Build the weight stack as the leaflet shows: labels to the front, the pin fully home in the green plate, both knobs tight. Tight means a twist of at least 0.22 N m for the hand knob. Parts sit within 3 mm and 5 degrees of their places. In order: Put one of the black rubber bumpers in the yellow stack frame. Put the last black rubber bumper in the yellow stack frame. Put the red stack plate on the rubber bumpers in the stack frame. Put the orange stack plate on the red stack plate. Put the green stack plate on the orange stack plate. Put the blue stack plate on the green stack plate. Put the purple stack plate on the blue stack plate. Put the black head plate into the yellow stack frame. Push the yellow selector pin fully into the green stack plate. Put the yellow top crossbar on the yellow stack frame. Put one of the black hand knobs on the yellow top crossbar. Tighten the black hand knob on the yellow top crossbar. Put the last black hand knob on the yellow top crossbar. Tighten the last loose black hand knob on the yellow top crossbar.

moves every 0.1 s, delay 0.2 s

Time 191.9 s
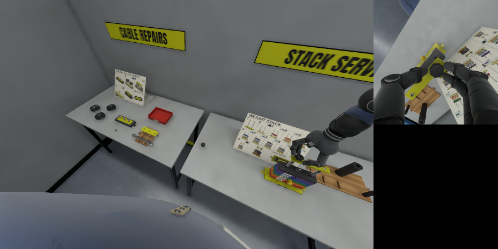C549 R646647326500600500472500596035t500470677i515528678m485528678e691531234

R499498501501455500500e500497498
R499499500500454500500
R499499500500454499500e499497502
R498499500500454499500
R498498501500453500500e499497502
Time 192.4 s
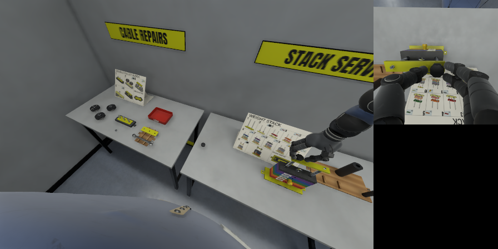C549 R646647327499600501408499539036t500470677i515528678m485528678e691529234

R498498500500453500500
R498498500500453500500e499496501
R498499500500453500500
R498499500500453500500e499496501
R498498500500453500500
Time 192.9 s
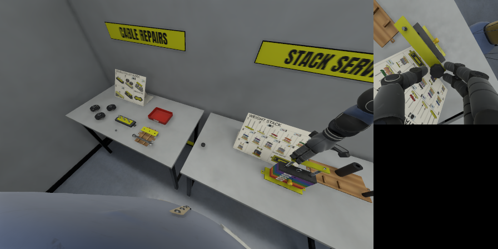C549 R646647327500600500413500451036t500470677i515528678m485528678e690526235

R497498501501453500500
R497499500500454500500e500498500
R497499499500456500500
R497498500500456500500
R498499499500455500500
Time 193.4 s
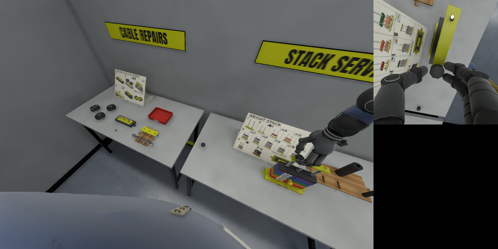C549 R646647328500600500485500401036t500470677i515528678m485528678e689524236

R498499499500454500500
R498498499501454500500
R498498499501453500500e500497497
R498499498500453500500
R497499498500453500500
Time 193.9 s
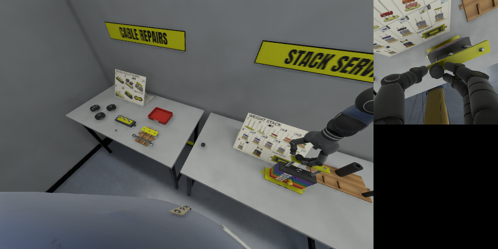C549 R645647327500600501567500425036t500470677i515528678m485528678e689523236

R498499499500453500500e499496500
R499498499500453500500
R499498498500453500500
R499499498500464500500e499497500
R498499499500484500500
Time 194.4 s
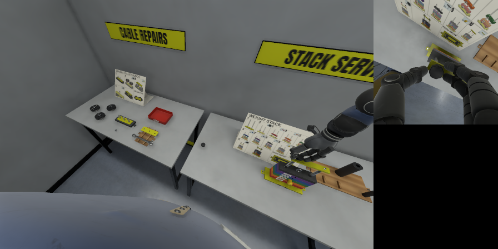C549 R645647327500600500600500508036t500470677i515528678m485528678e688520237

R498498500500497500500
hold
hold
R497498499500502500500t500508500i500492500m500492500
R497498499500505500500t500512500i500488500m500488500
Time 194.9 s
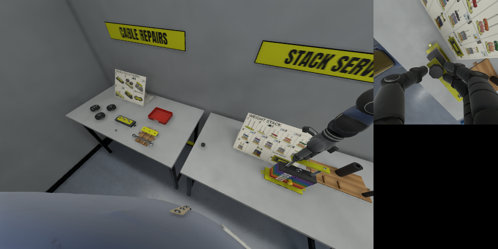C549 R645647327500600500592500540036t500470677i515528678m485528678e688518237

R497498499500511500500t500512500i500488500m500488500
R498498500500518500500t500504498i500497498m500497498
R498499500500530500500t500511494i500492495m500491495
R498499500500542500500t500519490i500486493m500485493e502507498
R498498500500546499500t500518492
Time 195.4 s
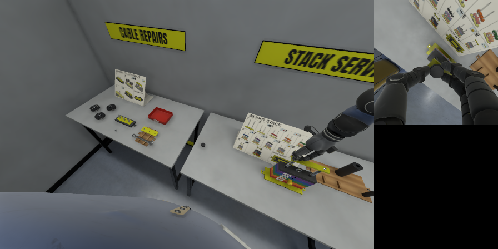C549 R645647327500600500599500517024t500476677i515523679m485523679e688519237

R498498500500546499500t500519493i500485495m500484495e501505500
R498497500500547500500
R499497500500547500500
R499498500500547500500e502507498
R499498500500547500500
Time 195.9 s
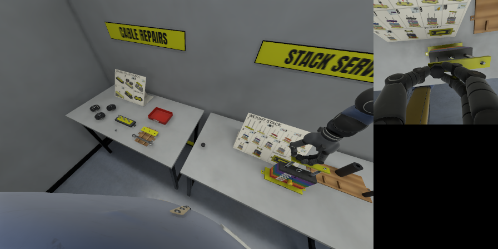C549 R645647327500600500575500434022t500478676i515522677m485522678e689522236

R499498500500547500500e501507499
R499498499500547499500
R499498499500547499500e501506499
R498498499500547500500
R498498499500547500500e502507497
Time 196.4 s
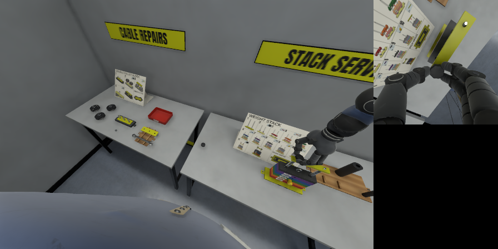C549 R645647327500600500494501400022t500477676i515522677m485522678e689525236

R499498499500546500500
R498498499500547500500e501505498
R498498499500547500500
R498498499500547500500
R498498499500547500500e501506498
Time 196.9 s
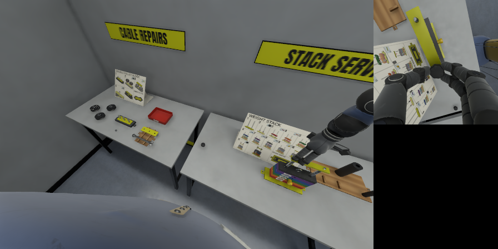C549 R646647327500600501417500444022t500477676i515522677m485522678e690528235

R498498499500547500500
R497498499500547500500e501505498
R497498499500547500500
R497498499500547500500
R497498499500547500500e501506498
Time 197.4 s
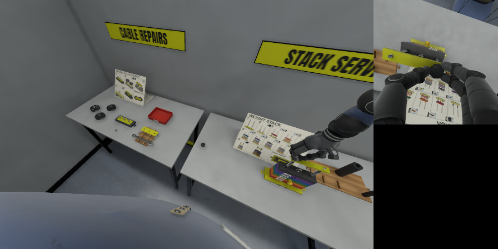C549 R646648327500600501405500531022t500477676i515522677m485522678e691531234

R497498499500547500500
R497498499500546500500e501503497
R497498499500546500500
R497498500500547500500
R497498500500547500500e501506499
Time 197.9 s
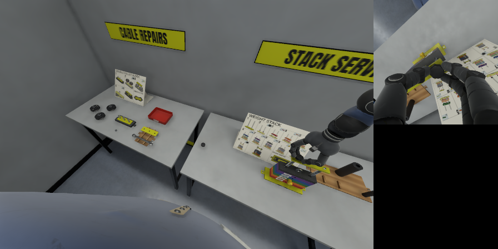C549 R646647326500600501466500594022t500477676i515522677m485522678e691532233

R497498500500547500500
R497498500500543500500e501504498
R497498500500528500500
R498498500500514500500
R498498500501508500500
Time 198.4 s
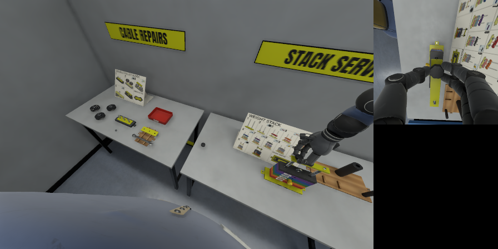C549 R645648326500600500548500588022t500477676i515522677m485522678e691535234

R498498499501507500500
R498498499500507500500
R498498500500507500500
R498498500500507500500
R498498500500507500500
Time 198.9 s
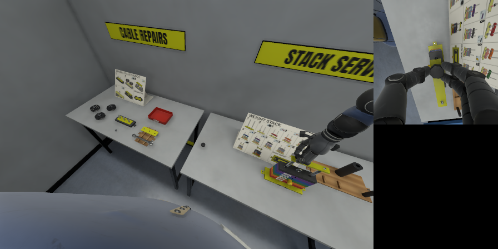C549 R645648326500600500562500579022t500477676i515522677m485522678e691536233

R498498500500507500500
R498498500500507500500
R498498500500507500500e500499499
R498498500500507500500
R497498500500506500500e502517497
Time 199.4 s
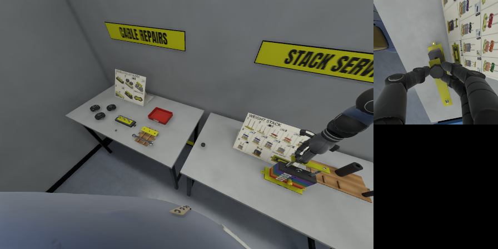C549 R645648327500600500572500569022t500477676i515522677m485522678e691536234

Re504533494
R498498500501502500500e503530493
Re502517494
R498498500500500500500
hold
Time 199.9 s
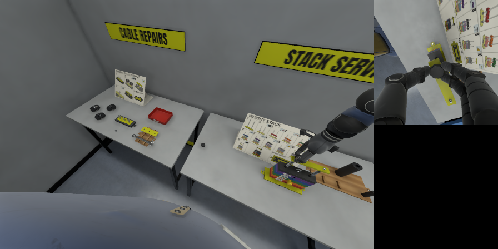C549 R645648327500600501577500563022t500477676i515522677m485522678e692545232

hold
R498498500500498500500t500511496i500492498m500491497
R498498499500494500500t500501500i500499500m500499500e500494498
R498498499500483500500t500499500i500501500m500501500e499479500
R499498499500472500500t500497500i500502500m500503500e497468502
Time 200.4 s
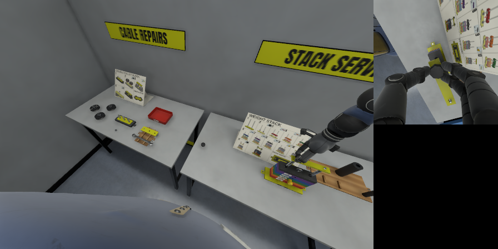C549 R645647327500600500576500565023t500477676i515522678m485522678e692546232

R499499499500467500500t500497500i500503500m500503500e497473502
R499498499500466500500t500495500i500505500m500505500
R500498499501465500500i500504500
R501499499501461500500e500497496
R500499499500457500500
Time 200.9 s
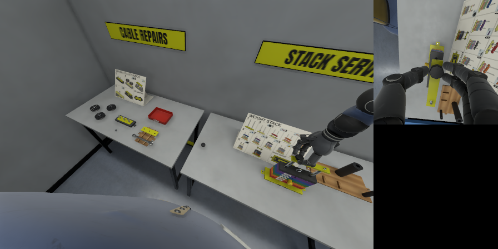C549 R645647326500600500529500596033t500472677i515527678m485527678e692534234

R499498500500455500500
R499498500500455500500e500498499
R499498500500455500500
R499498500500455500500
R499499500500455500500e499496501
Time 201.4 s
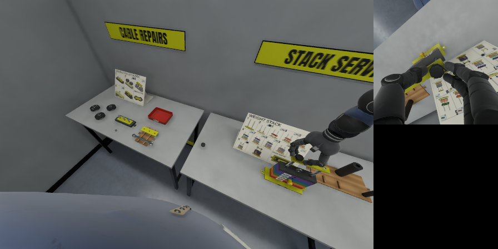C549 R646647326499600501448499585036t500470677i515528678m485529678e691532233

R499499500500455500500
R498498501501454500500
R498498500501454500500e499496500
R499498500500453499500
R498498501500453499500
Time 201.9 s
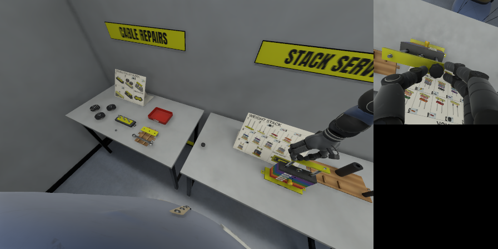C549 R646647327499600501401499513036t500470677i515528678m485529678e691530234

R498499501500453500500e500498500
R498499500500453500500
R498498500500453500500e500498500
R497498500500453500500e500497500
R497498500501454500500
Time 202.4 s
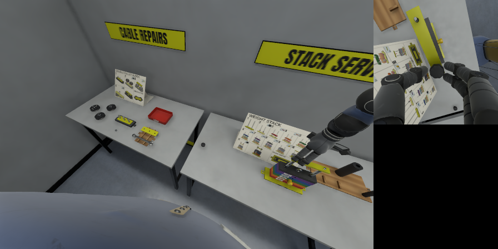C549 R646647327500600500429500429036t500470677i515528678m485529678e690527235

R497499499500454500500e500497499
R498498499500453500500
R498498500501453500500e499495499
R497499500500455500500
R497498499500457500500e501504499
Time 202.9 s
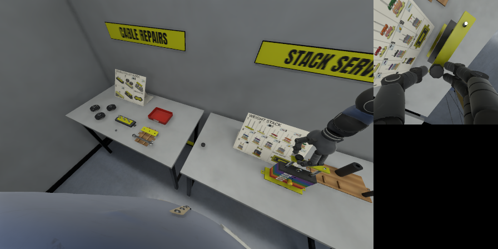C549 R645647327500600500513500401036t500470677i515528678m485529678e689525236

R498498499500456500500
R499499498500454500500
R498499499501453500500e499496499
R497498499501453500500
R498497499500453500500
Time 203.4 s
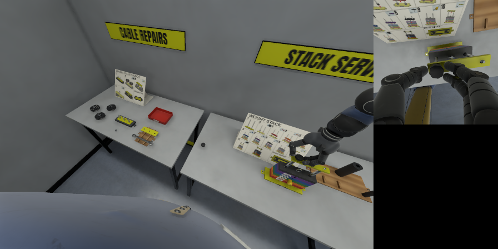C549 R645648327500600500584500446036t500470677i515529678m485529678e689524236

R498498498500453500500e499497500
R499499498500453500500
R499499499500464500500
R499498499500484500500
hold
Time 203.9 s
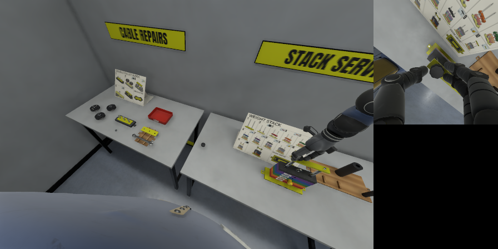C549 R645647327500600500595500532036t500470677i515529678m485529678e688521236

R498498499500500500500
hold
hold
R498498500500503500500t500509500i500492500m500491500
R498498500500506500500t500512500i500488500m500487500
R498498500500510500500t500511500i500488500m500488500e500501500
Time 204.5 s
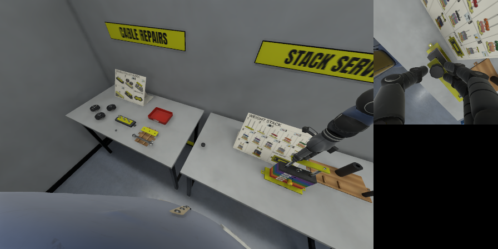C549 R645647327499600500592500539036t500470677i515528678m485529678e688521236

R498499499500517500500t500504498i500497499m500496498
R498499500500530500500t500512494i500492496m500491495
R498499500500542500500t500518491i500487494m500486493e501506499
R498499500500546499500t500518492i500486494m500485494
R498498500500547499500t500520492i500484495m500483495
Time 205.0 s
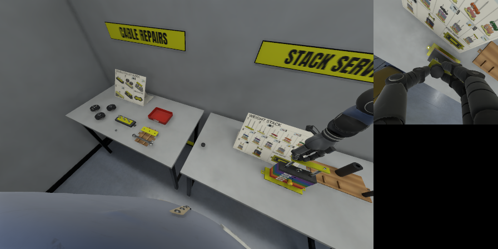C549 R645647327499600500600501501023t500477677i515522678m485523678e689521236

R498498500500547500500e502506498
R499498500500547500500m500483494
R499498500500547500500
R498498500500547500500e501507499
R498498500500547500500
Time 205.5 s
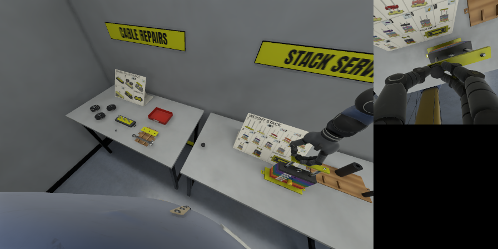C549 R645648327500600501562501421022t500478676i515522678m485522678e689524236

R498498500500546500500e502507497
R498498499500546500500
R498498499500547500500e501505498
R498498499500547500500
R498498499500547500500
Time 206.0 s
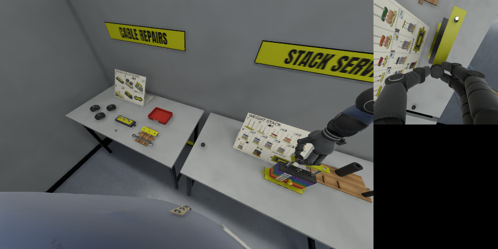C549 R645647327500600501476500403022t500478676i515521678m485522678e690527235

R498498499500547500500e501505498
R498498499500547500500
R498498499500547500500
R498498499500546500500e501507498
R498498499500546500500
